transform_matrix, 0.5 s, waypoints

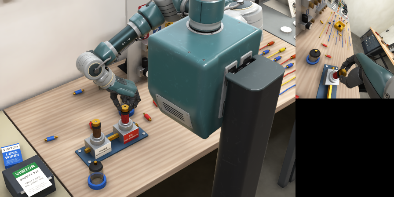R 408 -75 143, 0 0 -100, -48 -88 1, 17, tips 15 29 124, 24 61 125, 6 62 125, -10 43 56, -22 42 51. Base. Camera -480 708 1136, 55 -55 -63, -71 -71 1
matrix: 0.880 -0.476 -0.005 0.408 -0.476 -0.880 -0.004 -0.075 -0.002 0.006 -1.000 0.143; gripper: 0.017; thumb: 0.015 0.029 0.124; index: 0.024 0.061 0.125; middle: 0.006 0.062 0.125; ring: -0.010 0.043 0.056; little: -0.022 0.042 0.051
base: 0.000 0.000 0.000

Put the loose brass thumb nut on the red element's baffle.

matrix: -0.047 -0.999 -0.007 0.409 -0.999 0.047 -0.005 -0.077 0.005 0.006 -1.000 0.141; gripper: 0.001; thumb: 0.018 0.054 0.115; index: 0.021 0.047 0.120; middle: 0.006 0.051 0.121
